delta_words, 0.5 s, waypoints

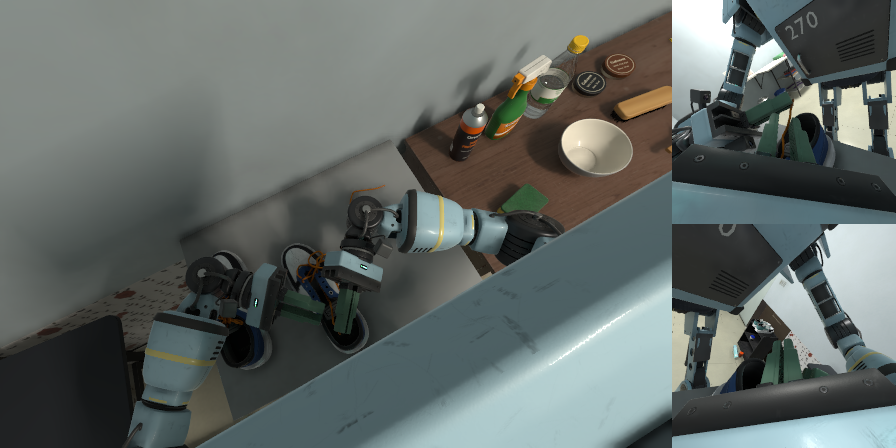R -53 586 19, -20 -3 -98, -64 -75 15, 3. L -103 592 41, 95 13 -30, -31 62 -72, 16. Base. Camera 744, -11 94 33, 99 11 0

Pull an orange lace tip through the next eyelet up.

R right 0 open 1 L left 1 down 8 away 5 cw 5 tipleft 9
